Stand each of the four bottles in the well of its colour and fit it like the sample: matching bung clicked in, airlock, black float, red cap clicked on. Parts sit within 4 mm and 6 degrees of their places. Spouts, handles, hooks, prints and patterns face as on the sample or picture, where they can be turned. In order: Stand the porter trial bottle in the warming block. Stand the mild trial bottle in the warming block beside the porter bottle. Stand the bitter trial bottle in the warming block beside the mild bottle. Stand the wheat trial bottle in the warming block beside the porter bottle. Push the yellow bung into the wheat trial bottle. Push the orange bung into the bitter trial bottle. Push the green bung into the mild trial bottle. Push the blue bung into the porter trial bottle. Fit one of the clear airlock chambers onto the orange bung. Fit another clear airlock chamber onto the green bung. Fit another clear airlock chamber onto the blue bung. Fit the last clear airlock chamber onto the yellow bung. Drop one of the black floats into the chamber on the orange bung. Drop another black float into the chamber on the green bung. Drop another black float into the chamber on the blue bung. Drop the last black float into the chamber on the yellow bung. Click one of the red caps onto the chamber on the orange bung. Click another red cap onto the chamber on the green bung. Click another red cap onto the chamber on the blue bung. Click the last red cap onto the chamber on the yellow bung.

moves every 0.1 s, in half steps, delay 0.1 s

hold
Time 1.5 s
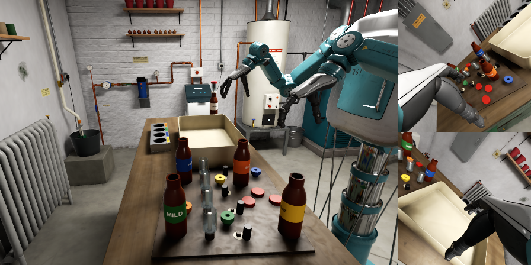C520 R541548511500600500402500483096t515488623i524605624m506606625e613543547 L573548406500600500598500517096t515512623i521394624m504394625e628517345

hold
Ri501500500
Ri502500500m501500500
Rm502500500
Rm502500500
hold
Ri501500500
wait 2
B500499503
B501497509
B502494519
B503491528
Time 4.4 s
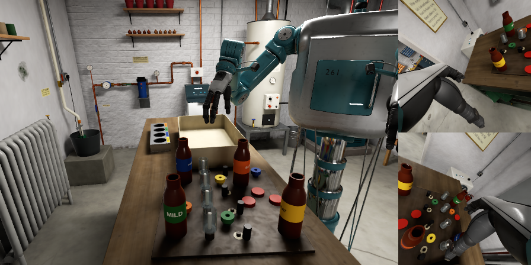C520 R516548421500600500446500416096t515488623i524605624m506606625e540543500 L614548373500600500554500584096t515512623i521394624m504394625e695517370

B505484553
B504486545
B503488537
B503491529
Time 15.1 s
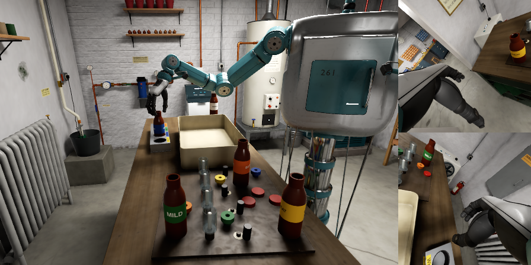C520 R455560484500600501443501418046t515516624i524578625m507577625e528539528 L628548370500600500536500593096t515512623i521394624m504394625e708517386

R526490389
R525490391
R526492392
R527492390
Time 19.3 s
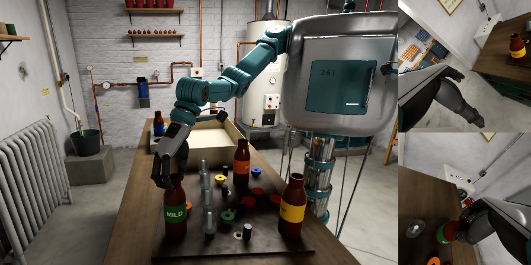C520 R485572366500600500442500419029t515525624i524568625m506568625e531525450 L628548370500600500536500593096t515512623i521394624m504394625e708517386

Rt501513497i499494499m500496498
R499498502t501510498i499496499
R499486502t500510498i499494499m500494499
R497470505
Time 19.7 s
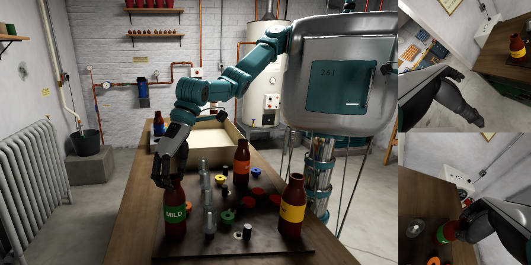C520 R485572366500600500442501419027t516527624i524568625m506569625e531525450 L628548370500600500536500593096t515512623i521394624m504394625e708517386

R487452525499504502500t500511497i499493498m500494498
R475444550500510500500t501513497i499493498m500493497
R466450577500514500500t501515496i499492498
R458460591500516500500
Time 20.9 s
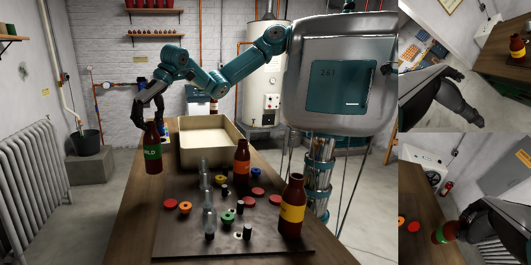C520 R461551415500600499418500442026t515526624i524567625m506568625e517532484 L628548370500600500536500593096t515512623i521394624m504394625e708517386

R461472602503522499500
R463472603502524501500
R467472603500524500500
R471472605500524500500
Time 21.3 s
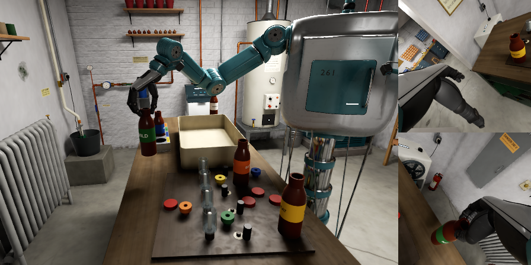C520 R453546436500600500410500457026t515526624i524567625m506568625e514531497 L628548370500600500536500593096t515512623i521394624m504394625e708517386

R472472607502526501500
R474472607502526501500
R477472606501524498500
R481472608501524498500
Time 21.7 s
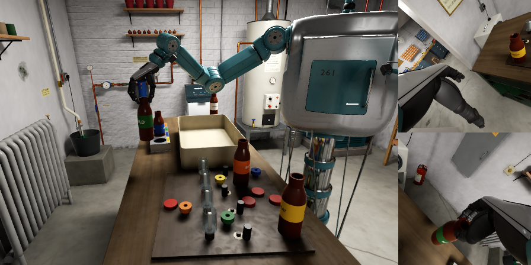C520 R447540458500600499404500474026t515526624i524567625m506568625e514530508 L628548370500600500536500593096t515512623i521394624m504394625e708517386

R484472610502524501500
R487472609502526501500
R490472608502526501500
R491472609503524499500
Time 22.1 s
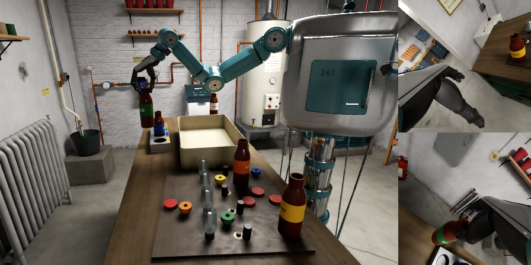C520 R443535481500600499400500491026t515526624i524567625m506568625e516530515 L628548371500600500536500593096t515512623i521394624m504394625e708517386

R496474609503524499500
R496474609500524500500
R498472610500524500500
R498472610503524499500
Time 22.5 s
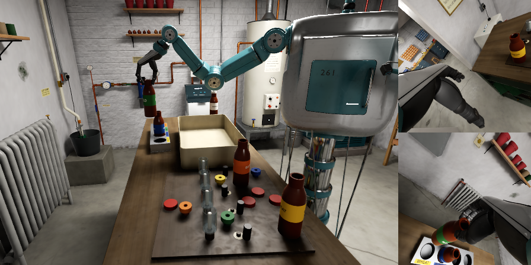C520 R442529504500600499400500509026t515526624i524567625m506568625e517529521 L628548370500600500536500593096t515512623i521394624m504394625e708517386

R500472609503522499500
R499472608502522501500
R499478608502522501500
R500490606503522499500
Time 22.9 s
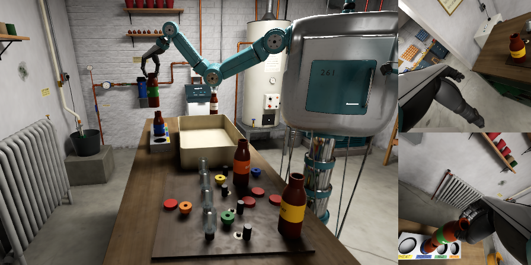C520 R441524527500600499403500525026t515526624i524567625m506568625e517526525 L628548370500600500536500593096t515512623i521394624m504394625e708517386

R500526589503520499500e514506521
R499568565502520501500
R498598542500518500500
R498606524500518500500
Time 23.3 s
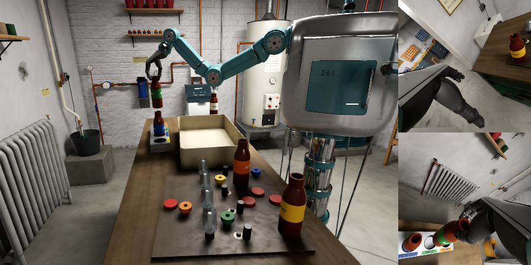C520 R441533545500600500408500539026t515526624i524567625m506568625e519527529 L628548371500600500536500593096t515512623i521394624m504394625e708517386

R501606512502516501500
R500598504502514501500
R502576501
R501552498
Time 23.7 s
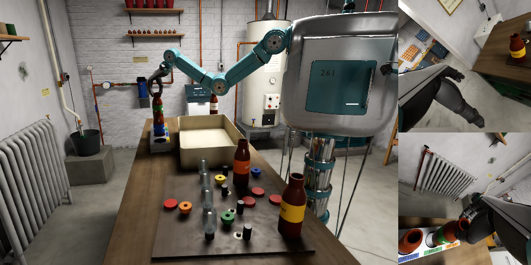C520 R441554547500600500413500549026t515526624i524567625m506568625e526537526 L628548371500600500536500593096t515512623i521394624m504394625e708517386

R501528498
R500510500
hold
hold
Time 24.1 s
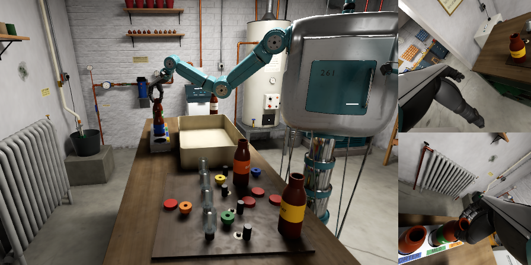C520 R441560547500600500413500549026t515526624i524567625m506568625e528541525 L628548370500600500536500593096t515512623i521394624m504394625e708517386

hold
hold
hold
hold
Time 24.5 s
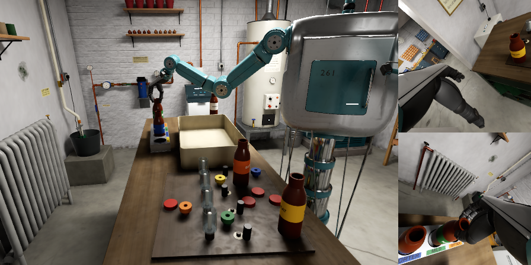C520 R441560547500600500413500549026t515526624i524567625m506568625e528541525 L628548370500600500536500593096t515512623i521394624m504394625e708517386

R501494498
hold
hold
R502498501
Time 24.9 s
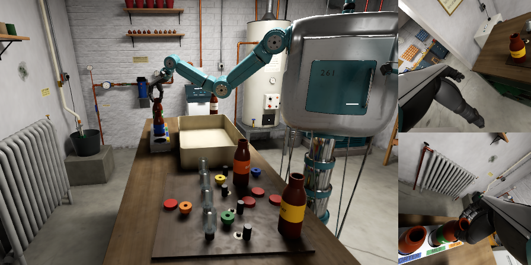C520 R441560547500600500413500549026t515526624i524567625m506568625e528540525 L628548370500600500536500593096t515512623i521394624m504394625e708517386

hold
R501504498
R502512496500496500500
R502518496
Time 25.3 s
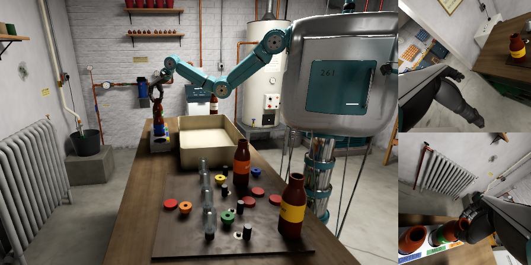C520 R441561547500600500413500548026t515526624i524567625m506568625e528541525 L628548371500600500536500593096t515512623i521394624m504394625e708517386

R501518498
R501520498
R500528500
R500534500
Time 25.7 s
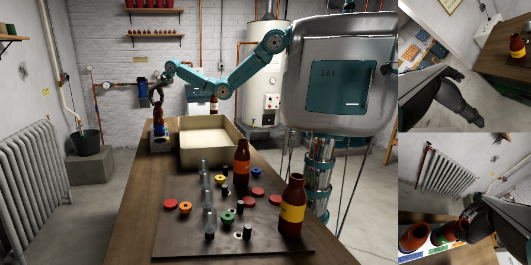C520 R441565546500600500412500547026t515526624i524567625m506568625e530542525 L628548371500600500536500593096t515512623i521394624m504394625e708517386

R500536500
R500530500
R502522501
R502510501
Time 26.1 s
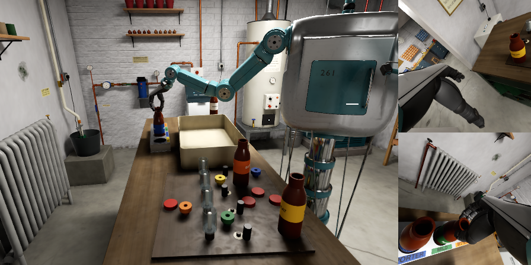C520 R441573546500600500412500547026t515527624i524567625m506568625e531544524 L628548371500600500536500593096t515512623i521394624m504394625e708517386

R503506499
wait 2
R502506501
R502508501t500511498i499495499m500495499
R502506501t500504499i500498499m500498499
R502504501t500499500i500501500m500501500
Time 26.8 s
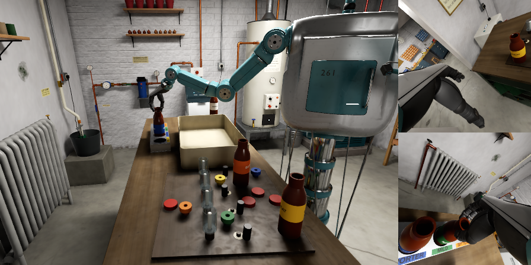C520 R441573546500600500412500547027t515526624i524568625m506568625e532545524 L628548370500600500536500593096t515512623i521394624m504394625e708517386

R502502501t500499500i500501500m500501500
Rt500498500i500502500m500502500
R502500501t500498500i500502500m500502500
R502494501t500494500i500506500m500506500
R502474501t500492500i499509500m500507500
R503456495500498500500
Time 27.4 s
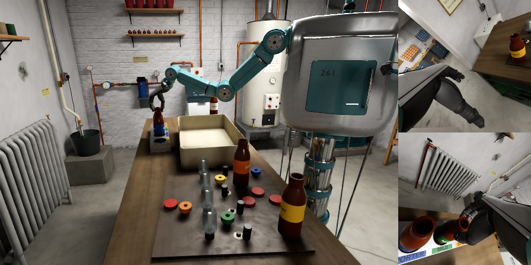C520 R441572546500600500412500547037t515521624i524574625m507573625e532544524 L628548370500600500536500593096t515512623i521394624m504394625e708517386

R514454465500488500500i500503500e504500505
R528464431500478500500e519514499
R536476412500470500500i500499500
R539484407498464499500
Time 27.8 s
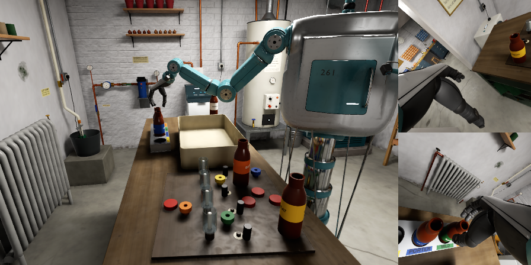C520 R445563537500600500407499538046t515517624i524578625m507577625e533545524 L628548371500600500536500593096t515512623i521394624m504394625e708517386

R538490409498462499500
R536494412498460499500
R534494416498460499500
R532494420499460497500
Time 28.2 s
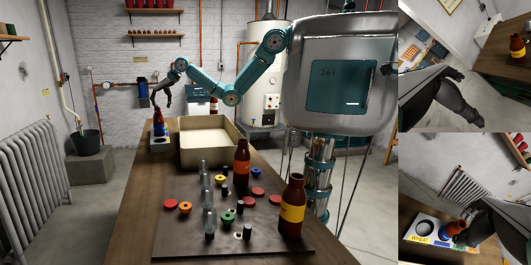C520 R453561519500600500401500511046t515516624i524578625m507577625e538550522 L628548370500600500536500593096t515512623i521394624m504394625e708517386

R533494422500462500500
R534496425500462500500
R533494427498462499500
R533494429498462499500
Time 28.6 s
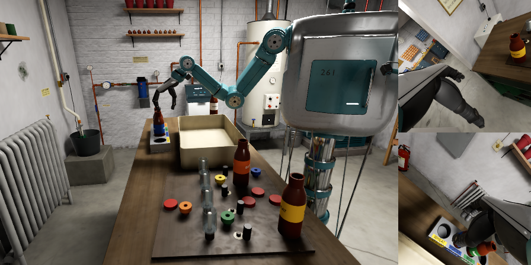C520 R460560503499600501401500483046t515516624i524578625m507577625e541552521 L628548370500600500536500593096t515512623i521394624m504394625e708517386

R534494432498462499500
R537494436498462499500
R539494437500460500500
R539494437500460500500
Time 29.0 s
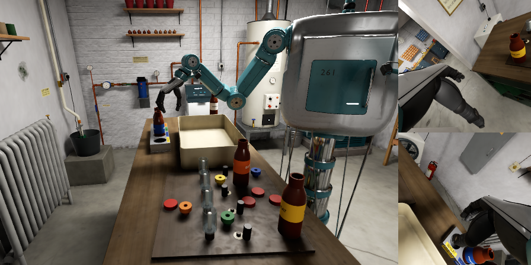C520 R468558489500600500410500457046t515516624i524578625m507577625e542553520 L628548370500600500536500593096t515512623i521394624m504394625e708517386

R540494438499462497500
R541494440498462499500
R543494441500462500500
R545494442500462500500
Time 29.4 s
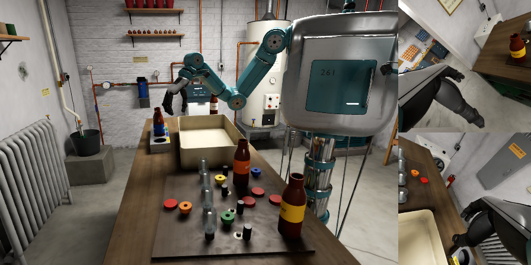C520 R477557476500600500426500433046t515516624i524578625m507577625e542553519 L628548370500600500536500593096t515512623i521394624m504394625e708517386

R546494443498462499500
R547494446498462499500
R549494447500462500500e487490511
R552494446500462500500e483486516
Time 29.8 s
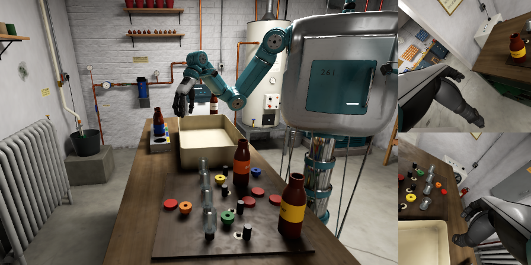C520 R487556464499600500447500415046t515516624i524578625m507577625e542553518 L628548370500600500536500593096t515512623i521394624m504394625e708517386

R553496447499462497500e485490503
R555494448499462497500e486492492
R558492447498462499500e479484505
R560494448498462499500e477482506
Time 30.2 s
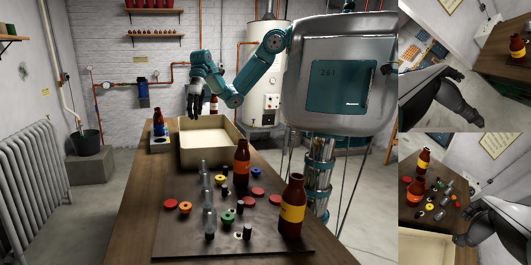C520 R498555453500600501473501404046t515516624i524578625m507577625e538551519 L628548370500600500536500593096t515512623i521394624m504394625e708517386

R561494449500462500500
R564494448500462500500
R568494446498462499500
R569494444498462499500
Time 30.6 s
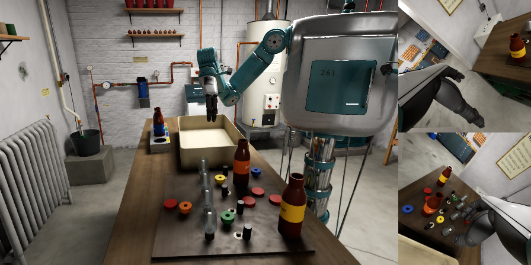C520 R512554442500600501500501400046t515516624i524578625m507577625e533548518 L628548370500600500536500593096t515512623i521394624m504394625e708517386

R571496443498462499500
R575500440499462497500
R576510439500464500500e493504446
R569520444500468500500e503510447
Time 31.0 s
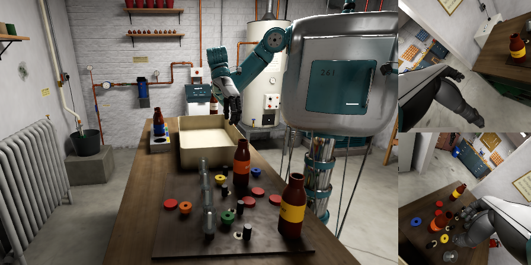C520 R527553430500600500528500404046t515516624i524578625m507577625e529547509 L628548371500600500536500593096t515512623i521394624m504394625e708517386

R547530464498480499500
R523536483
R506528497
R500512500
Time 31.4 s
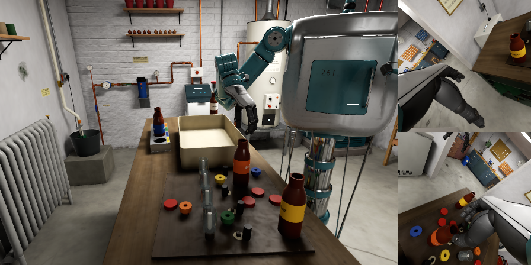C520 R536560423500600500539500408046t515516624i524578625m507577625e531549503 L628548370500600500536500593096t515512623i521394624m504394625e708517386

R498502499500500500500
hold
hold
hold
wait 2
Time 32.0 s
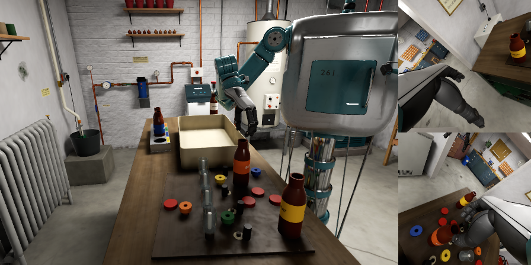C520 R536560423500600500539500408046t515516624i524578625m507577625e532550504 L628548370500600500536500593096t515512623i521394624m504394625e708517386

R500502500
hold
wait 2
R500516500
R500532500t500502500i500497500m500497500
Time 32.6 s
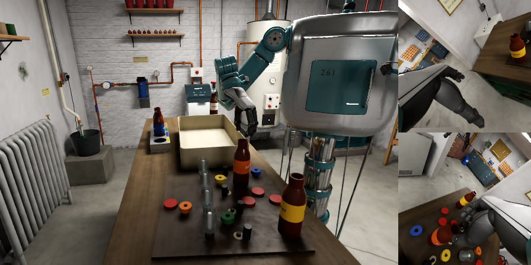C520 R536560423500600500539500408046t515516624i524578625m507577625e532550504 L628548370500600500536500593096t515512623i521394624m504394625e708517386

R500540500i500499500m500499500
R500540500t500507500i500497500m500497500
R500536500t500503500i500497500m500497500
R500530500t500504500i500497500
